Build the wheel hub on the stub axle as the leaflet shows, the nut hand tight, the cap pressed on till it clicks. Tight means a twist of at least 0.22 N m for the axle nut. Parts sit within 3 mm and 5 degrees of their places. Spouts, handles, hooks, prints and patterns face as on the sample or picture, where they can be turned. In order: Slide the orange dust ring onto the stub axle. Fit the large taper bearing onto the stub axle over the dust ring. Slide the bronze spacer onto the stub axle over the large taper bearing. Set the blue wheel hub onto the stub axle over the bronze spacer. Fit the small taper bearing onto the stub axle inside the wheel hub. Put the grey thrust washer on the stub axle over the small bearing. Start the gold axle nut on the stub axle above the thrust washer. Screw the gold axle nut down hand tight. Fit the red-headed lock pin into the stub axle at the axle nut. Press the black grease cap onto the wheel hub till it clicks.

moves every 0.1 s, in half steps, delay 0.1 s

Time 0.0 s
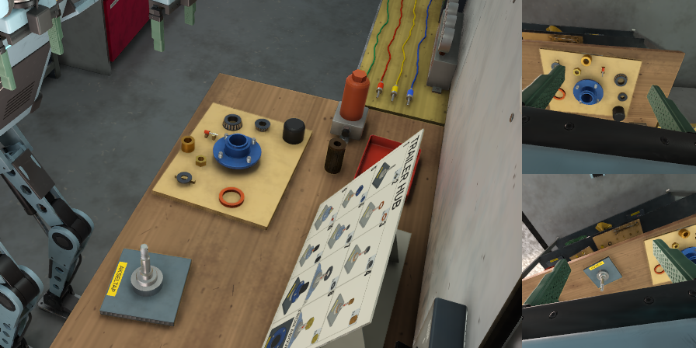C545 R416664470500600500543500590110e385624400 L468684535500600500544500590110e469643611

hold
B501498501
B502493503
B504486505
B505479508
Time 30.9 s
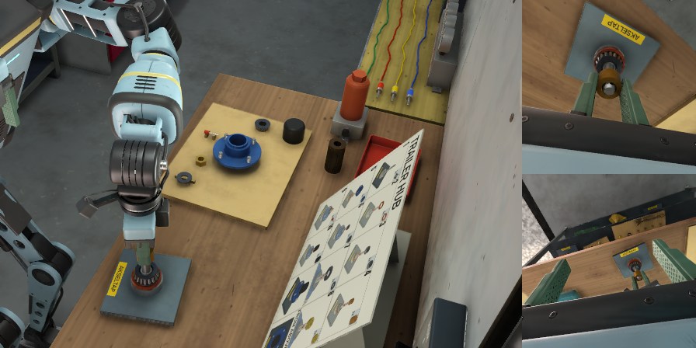C545 R409670426500600500535500594110e379632357 L465723420500600500493500600030e462658496

L500524500e499506497
L500528500
L500528500
L500524500
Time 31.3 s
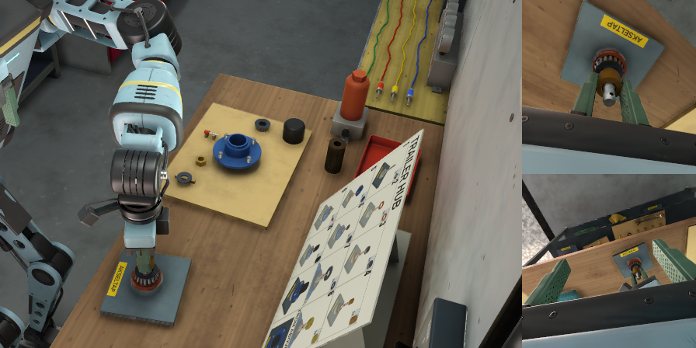C545 R409670426500600500535500594110e379632357 L465730420500600500493500600030e462660496

L500514500
L500506500500500500517
hold
hold
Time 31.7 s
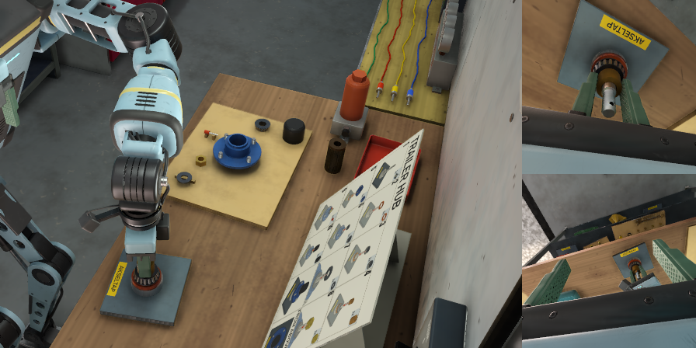C545 R409670426500600500535500594110e379632357 L465731420500600500492500600045e462661495

hold
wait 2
L500480500
L500458500
L501430503
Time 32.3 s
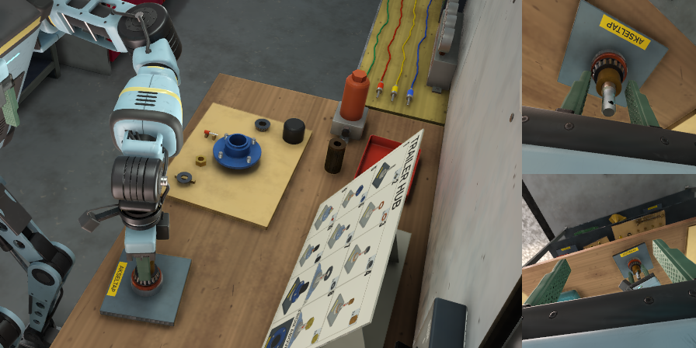C545 R409670426500600500535500594110e379632357 L465727420500600500493500600047e462659496

L504412511500500500503e498448517
L516414535
L528432564
L537466586
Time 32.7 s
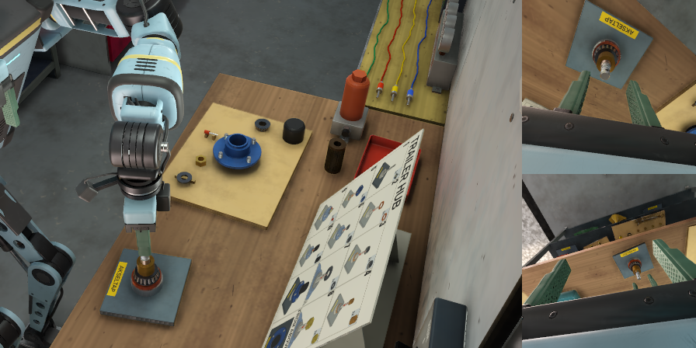C545 R409670426500600500535500594110e379633357 L468710427500600500493500600050e464649504

L542498599500500500506e535484596
L544512603
L545514601500500500503
L544520603
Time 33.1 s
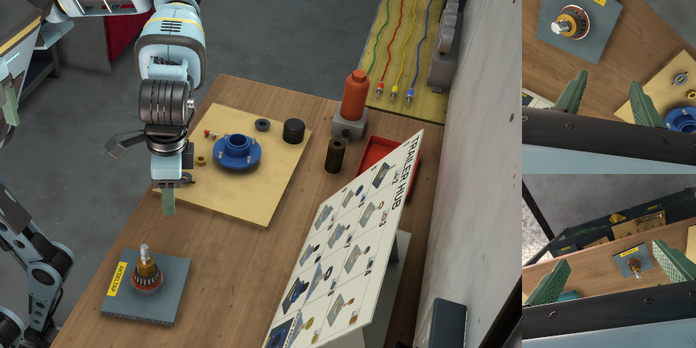C545 R409669426500600500535500594110e379632357 L477710446501600499493501600059e471648525

L544516603502500501503e512506596
L544516603e506506590
L543516600502500501503e501510590
L543516600e497512586
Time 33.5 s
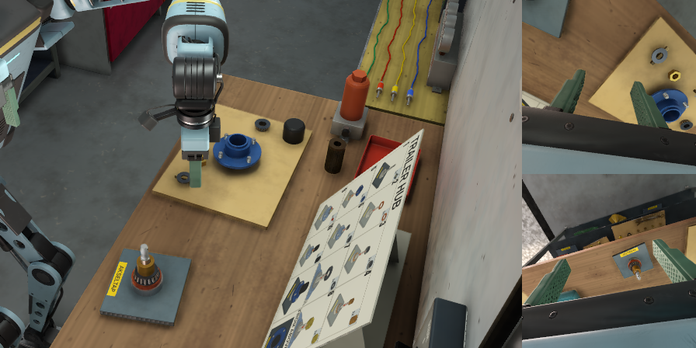C545 R409670426500600500535500594110e379632357 L488714470500600500493500600065e473650546

L545516601500500500503e490508587
L543520602
L543516602
L541518597
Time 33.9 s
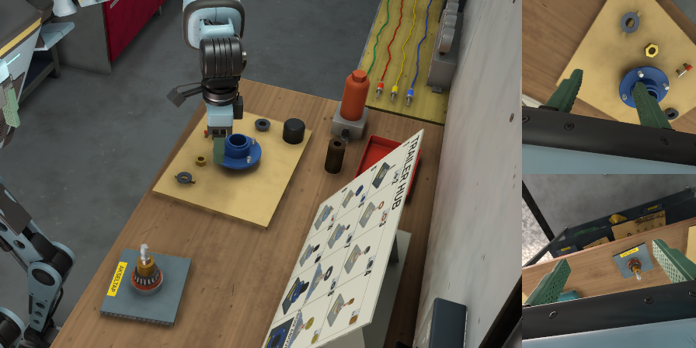C545 R409670426500600500535500594110e379633357 L496717489500600499493501600068e471653564

L538524589502500501505
L528526564
L517524538e494504521
L506516514501500498500e495498506
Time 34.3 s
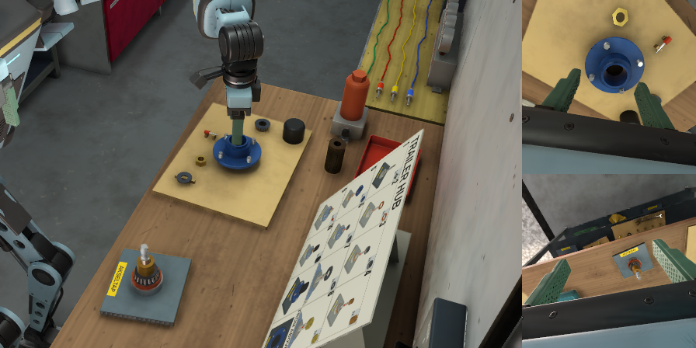C545 R409670426500600500535500594110e379632357 L504723507499600500493500600073e468657574

Le499500502
hold
hold
L502512501
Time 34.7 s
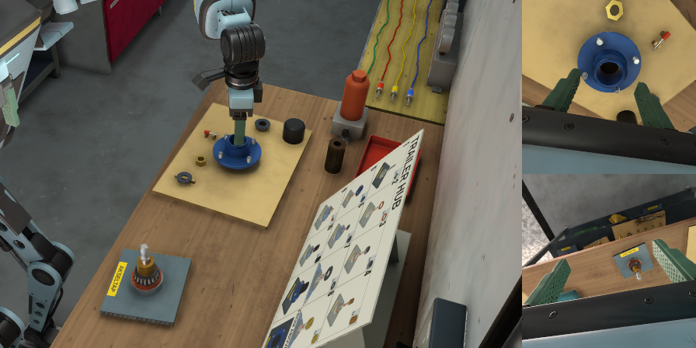C545 R409670426500600500535500594110e379632357 L504724507500600500493500600073e468657574

L502528501
L500542500
L500544500
L500538500
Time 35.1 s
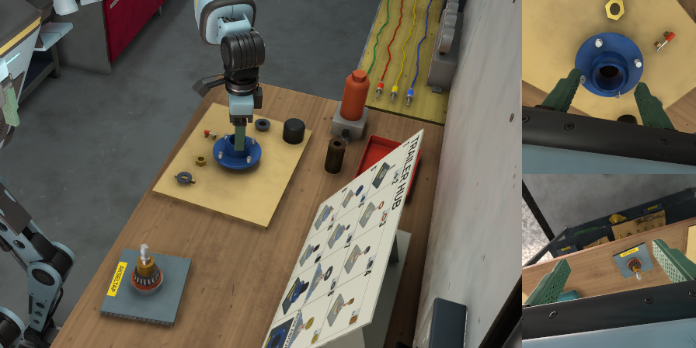C545 R409670426500600500535500594110e379632357 L504730507500600500493500600073e469660574

L500528500
L500518500
L500510500
hold
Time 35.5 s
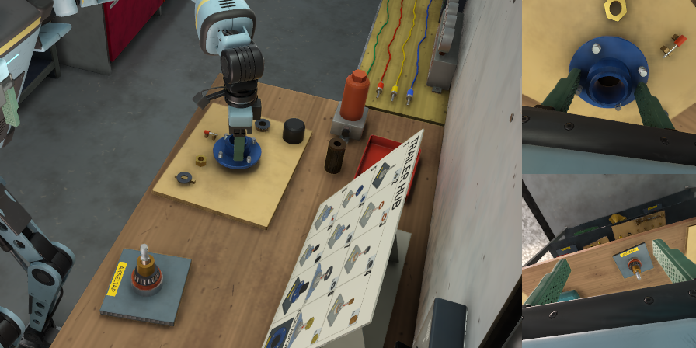C545 R409670426500600500535500594110e379632357 L504736507500600500493500600073e469662573

hold
L500500500500500500472
hold
hold
